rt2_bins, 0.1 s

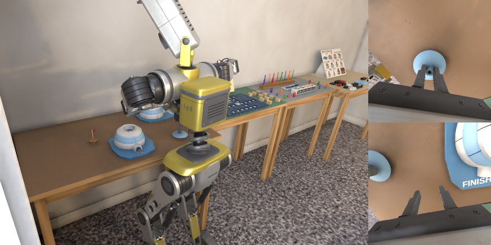R 378 -289 70, 0 0 -100, 99 -14 0, 46. L 248 -183 35, 0 0 -100, 65 -76 0, 19. Base. Camera -666 698 701, 64 -63 -44, -69 -73 5

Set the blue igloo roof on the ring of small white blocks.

0 128 128 128 128 128 128 147 128 128 138 128 128 128 219 128 128 128
